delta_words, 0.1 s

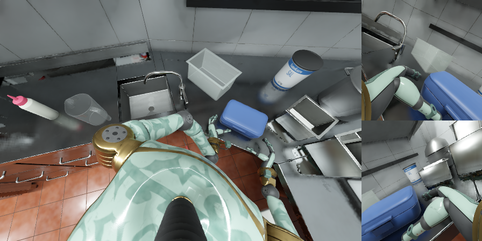R 363 580 119, -38 30 87, 92 0 40, 81, tips 13 -10 103, 18 89 104, 3 90 105. L 213 582 228, 79 31 53, 58 -6 -81, 81, tips 13 10 103, 18 -89 104, 3 -90 105. Camera 1473, 0 92 39, 100 0 0

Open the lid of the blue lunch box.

R left 2 down 3 away 12 tipaway 0 L right 10 down 1 away 5i500500500m500500500
